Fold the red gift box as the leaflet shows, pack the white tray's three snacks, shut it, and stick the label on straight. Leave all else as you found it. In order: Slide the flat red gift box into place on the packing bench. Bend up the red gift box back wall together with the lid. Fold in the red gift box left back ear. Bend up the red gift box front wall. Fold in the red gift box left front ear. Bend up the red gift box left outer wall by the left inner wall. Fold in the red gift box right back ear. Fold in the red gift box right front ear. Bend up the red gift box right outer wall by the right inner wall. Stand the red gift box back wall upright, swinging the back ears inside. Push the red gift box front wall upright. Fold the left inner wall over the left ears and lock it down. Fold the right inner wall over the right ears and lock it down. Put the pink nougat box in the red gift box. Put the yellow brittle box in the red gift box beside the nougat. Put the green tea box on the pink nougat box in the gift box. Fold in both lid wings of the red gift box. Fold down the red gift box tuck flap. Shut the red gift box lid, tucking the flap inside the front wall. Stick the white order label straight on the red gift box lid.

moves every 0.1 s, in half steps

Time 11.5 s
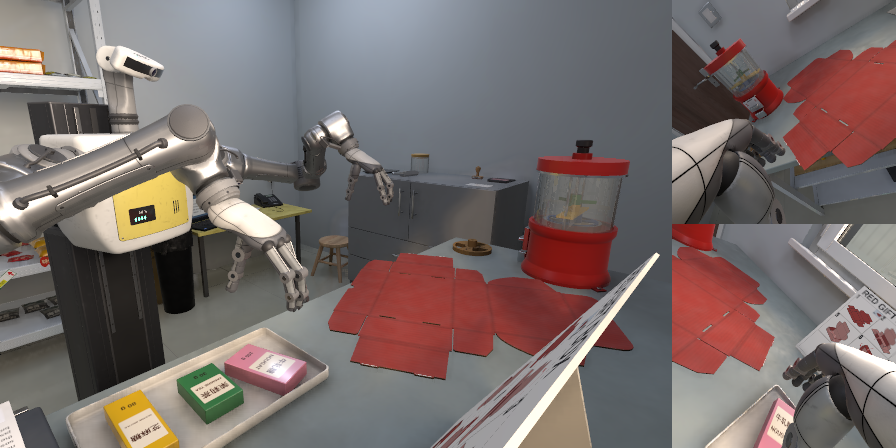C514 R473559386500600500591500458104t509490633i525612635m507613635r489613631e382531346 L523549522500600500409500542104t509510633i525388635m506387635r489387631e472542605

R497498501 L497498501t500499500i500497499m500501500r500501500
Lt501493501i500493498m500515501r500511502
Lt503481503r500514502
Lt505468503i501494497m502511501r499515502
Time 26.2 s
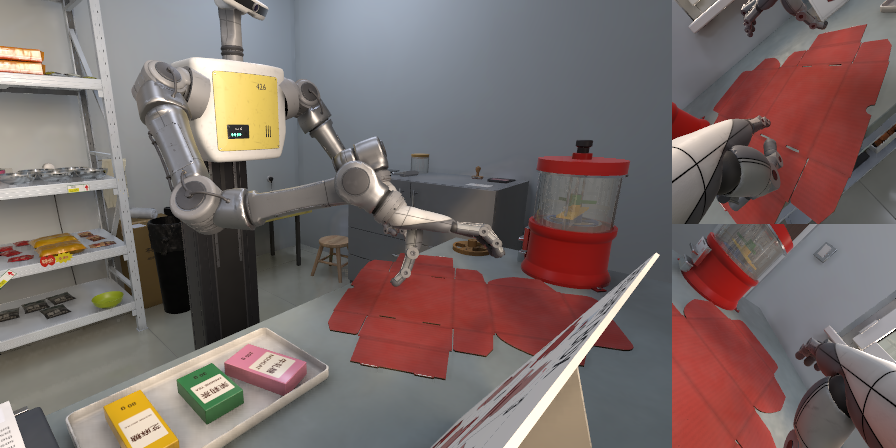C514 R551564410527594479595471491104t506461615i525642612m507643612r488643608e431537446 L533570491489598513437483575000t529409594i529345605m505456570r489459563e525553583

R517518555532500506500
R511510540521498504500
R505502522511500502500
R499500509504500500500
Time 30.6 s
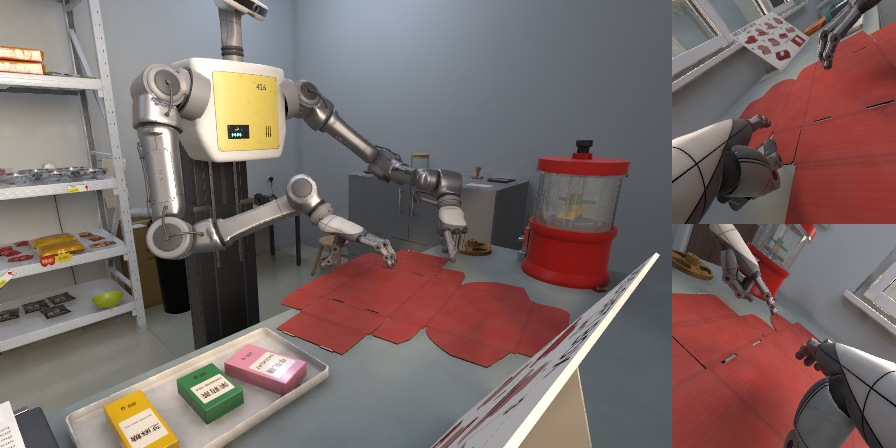C514 R514582466516598493589483459104t506461615i525642612m507643612r488643608e400564472 L579586489497599485504515599000t529409594i529346605m505456570r489459563e547532600

L604518465478516498500
R497498498500498500500 L578512473482512498500
L542504486489506498500
R497498501 L512500496
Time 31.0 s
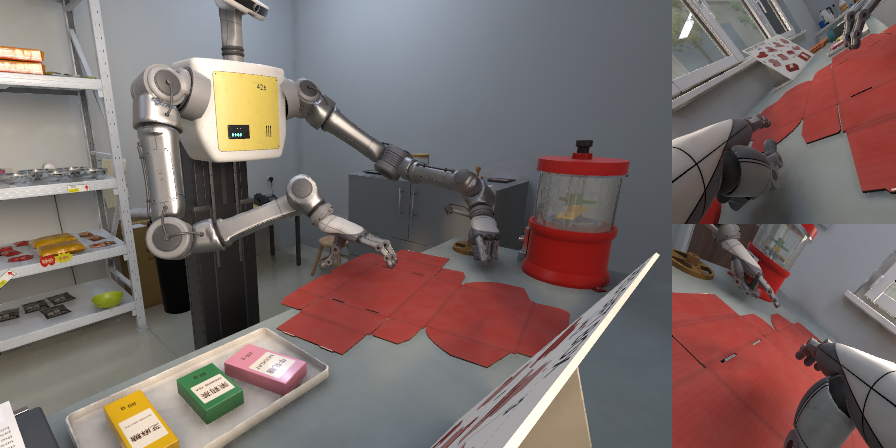C514 R514582465516598493590483460104t506461615i525642612m507643612r488643608e399564472 L596589483495596473514528595000t529409594i529346605m505456570r489459563e550528586

L499498502499500497500
hold
L497498501
hold
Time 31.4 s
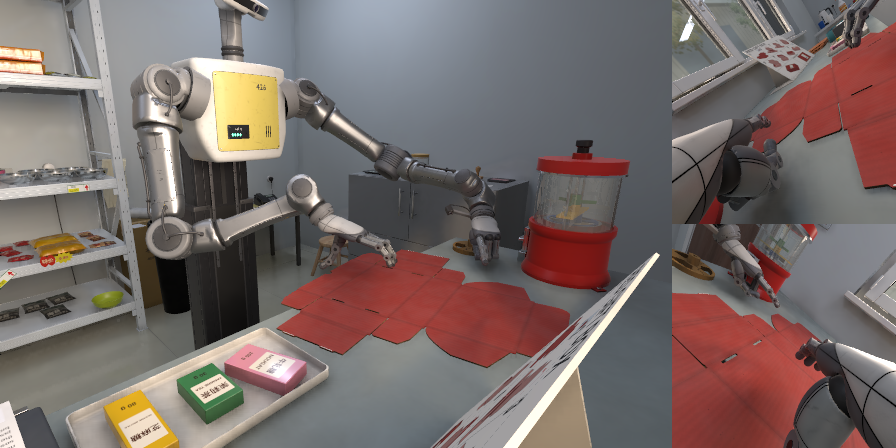C514 R514582465516598493590483460104t506461615i525642612m507643612r488643608e400564472 L596589483496596472514528595000t529409594i529346605m505456570r489459563e550529586

hold
L496496500
L494496499
hold
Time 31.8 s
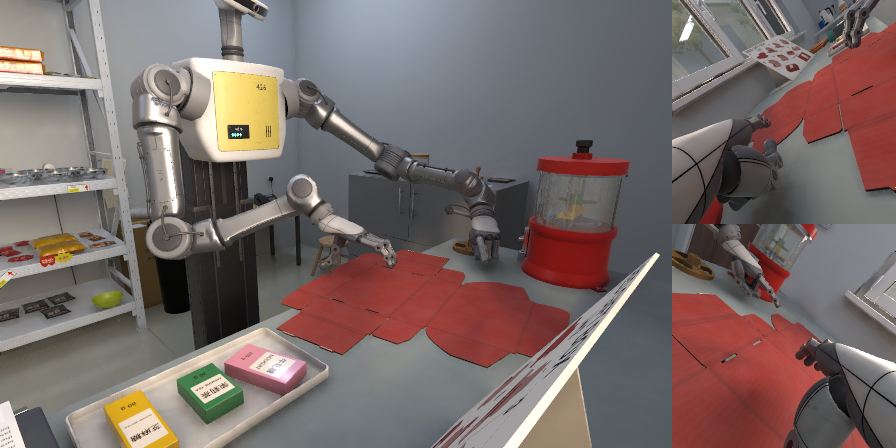C514 R514582465516598493590483460104t506461615i525642612m507643612r488643608e400564472 L596589483496596473514528595000t529409594i529346605m505456570r489459563e550529586

hold
hold
L463492510507492500500
L426484520516482501500e489514568
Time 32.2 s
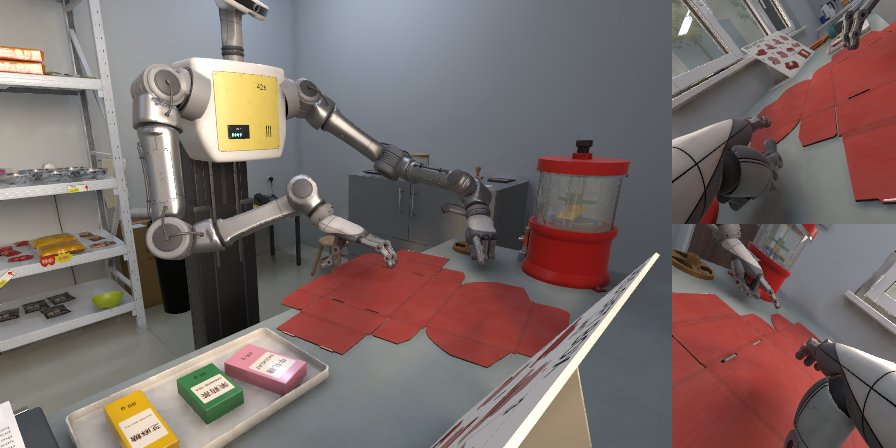C514 R514582465516599493590483460104t506461615i525642612m507643612r488643608e399564472 L591589484496597476510524597000t529409594i529346605m505456570r489459563e550529589

L395478529520476503500e479520579
L383476529520474503500e472528565
L381478530521474504500e463536548
R500498493 L381478530521474504500
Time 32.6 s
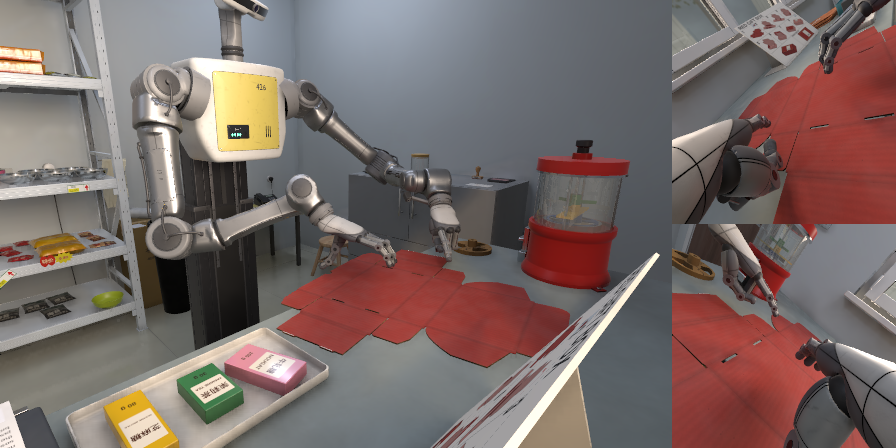C514 R514582465516598493590483460104t506461615i525642612m507643612r488643608e399564472 L568584491498600491491509599000t529409594i529346605m505456570r489459563e544535604

R512496465499500497500 L382478531523472505500
R527494434 L382480531523472505500
R534494411498500496500 L382480531524474503500
R539492402497500493500 L385482530524474503500
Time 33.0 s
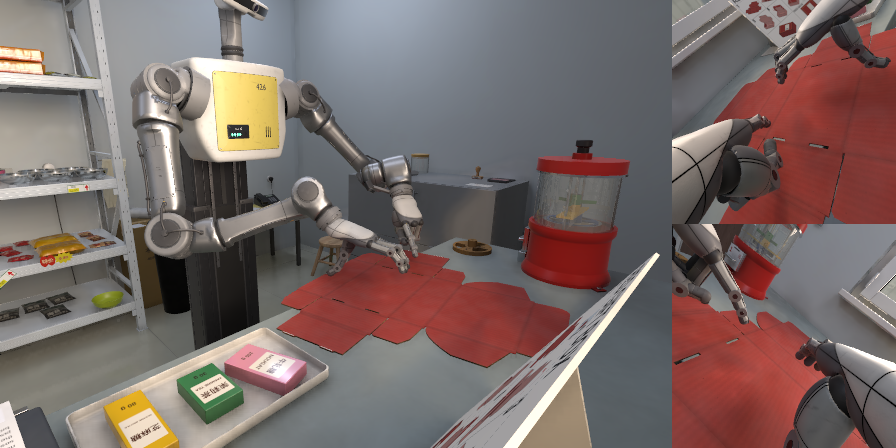C514 R520581451517598492590481460104t506461615i525642612m507643612r488643608e403561465 L543579498496600505472494596000t529409594i529346605m505456570r489459563e535543607

R538490401497500493500 L395494529523476505500
R535490404497502493500e527468449 L413510526521480504500
R530498420e522472460 L448530515
R524506438499500494500 L479544504506496501500
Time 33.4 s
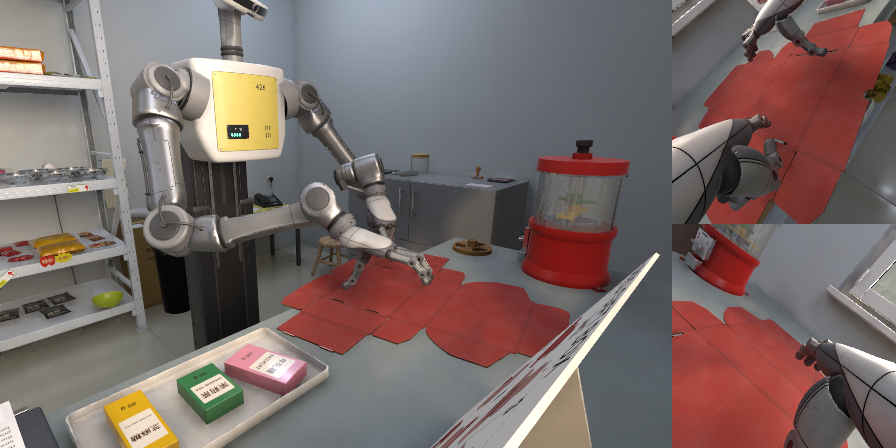C514 R528581432521597491589477460104t506461615i525642612m507643612r488643608e408554455 L528583503494599515461484590000t529409594i529346605m505456570r489459563e528550603

R514518466 L496546502
R504526490 L499536502
R497518501 L497520501
R496506502 Li499501501
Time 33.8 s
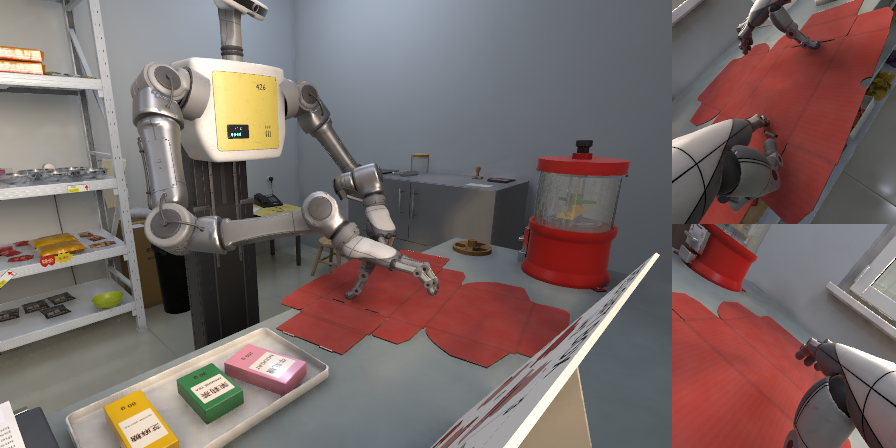C514 R529584429522597491589476460104t506461615i525642612m507643612r488643608e409553455 L528588503493599514460484590000t529409594i529344603m505456570r489459563e526552605

Li500502503
Li500503505
Li501504505
Li501505506
R496504502499502497500 L501506503506502501500
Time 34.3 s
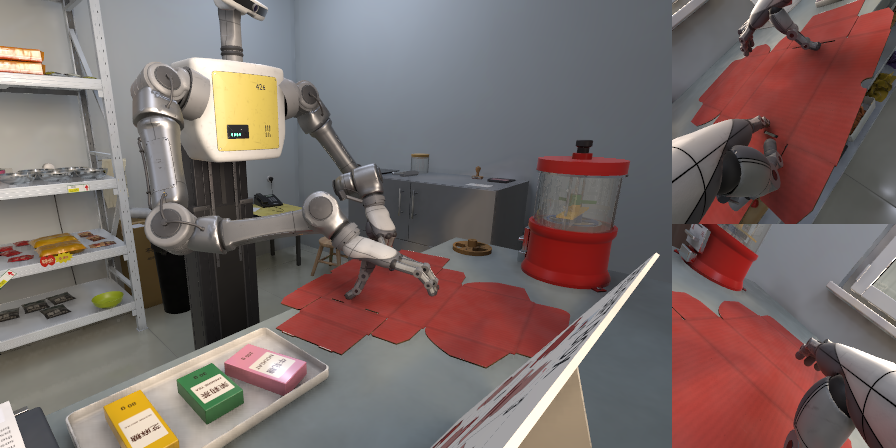C514 R529584429521597491589477460104t506461614i525642612m507643612r488643608e410553455 L528588503494599513460485590000t529409594i529345604m505456570r489459563e525552605

R487504506499508497500 L507506504506508501500i502504504
R479506511499514497500 L515506507506514501500i502501501
R474506512498518499500 L519504507506516501500i502500499
R473506514498518499500 L519504507506518501500
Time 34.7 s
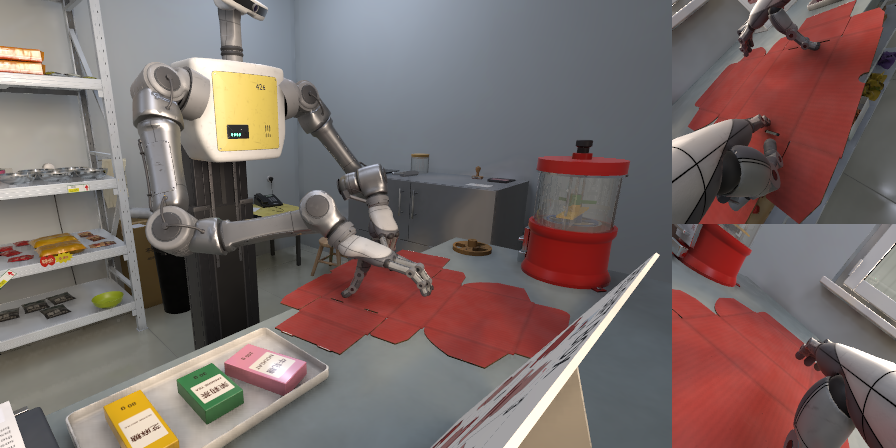C514 R526584430520597489585477453104t506461615i525642612m507643612r488643608e408556458 L531589503495599514467485593000t529409594i531344603m505456570r489459563e528549607

R473506514498518496500 L519504507506518501500i498501500
R474506512498518496500 L519502507506516501500i496503504
R480506509499512497500 L512502503503510502500i493506507
L506502501i492504506
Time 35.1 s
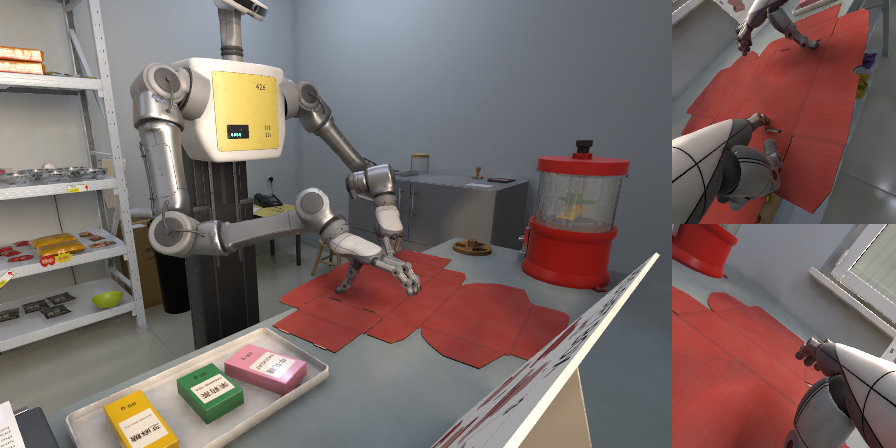C514 R522584433519597487580477445104t506461615i525642612m507643612r488643608e407559464 L534589504497599515479485596000t529409594i530343602m505456570r489459563e532545608

Li492505506
Li492505506
R496504500 Li495507508
R495488497t500499499 Li497509509
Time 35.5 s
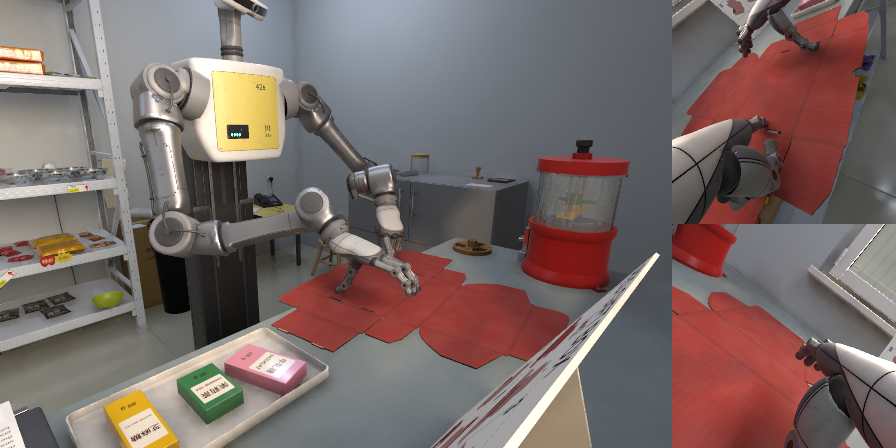C514 R521584433518597487580478444104t506461615i525642612m507643612r488643608e407559464 L535589504496599514479485597000t529409594i526344603m505456570r489459563e533545609

R492472486 Li500508508
R484472457 Li503506506
R476486429498498499500 Li505507507
R469496413498496499500t500499500e471474444 Li506507507
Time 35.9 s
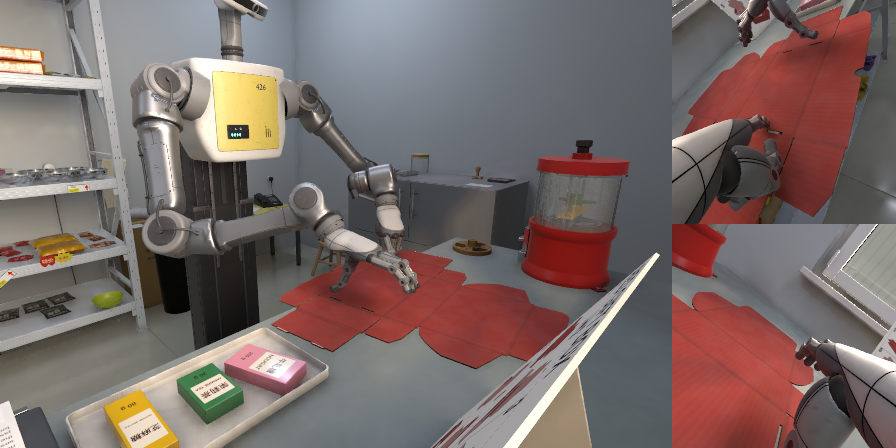C514 R519580424519597486580476445104t506461615i525642612m507643612r488643608e404557459 L535589504496599514479486597000t529409594i529345604m505456570r489459563e533545609

R466498406501496498500t500499500
R466496406501496498500t500500499 Li503507508
R469498413t500499499 Li501507508
R475506433 Li499507507
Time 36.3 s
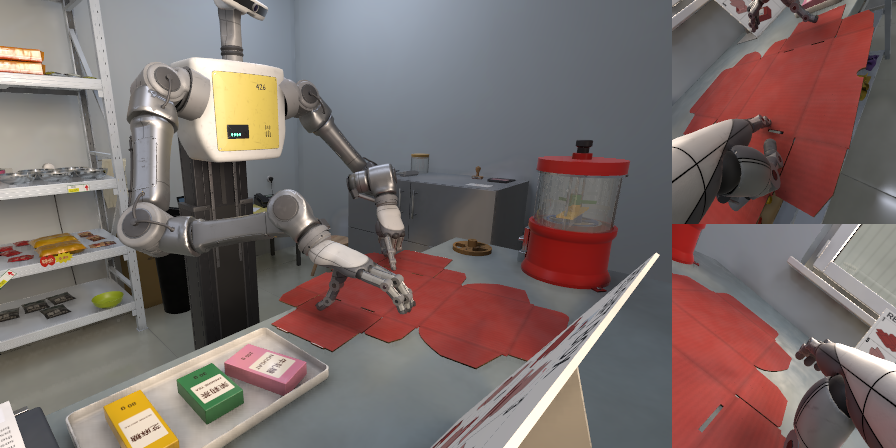C514 R512580405520597487581476447104t506461615i525642612m507643612r488643608e398551448 L535588504496599514478486596000t529409594i531345605m505456570r489459563e532545609

R484514457 Li497506506
R493522481498498499500 Li496505505
R496526495 Li496505505
R499518502500500500500
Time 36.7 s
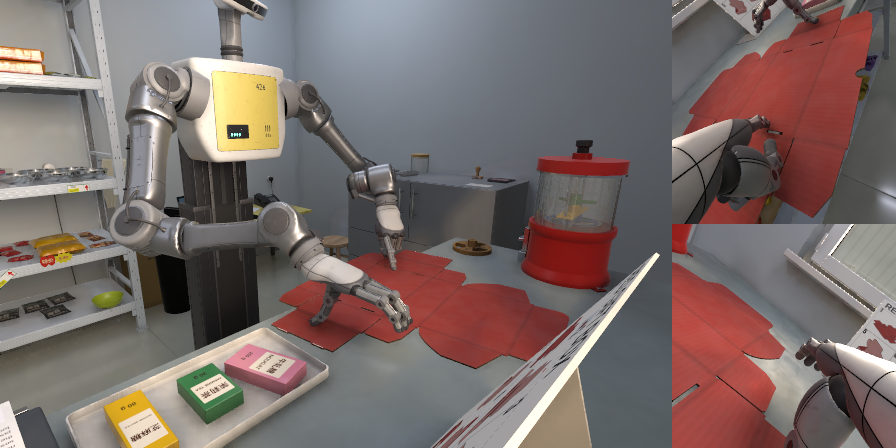C514 R510584399520597487582476448104t506460614i525642612m507643612r488643608e397550446 L535588504496599514478486597000t529409594i528345604m505456570r489459563e532545609

R498512503 Li498505506
R490510508 Li500506506
R479508515498502496500 Li501506507
R474508519 Li502507507
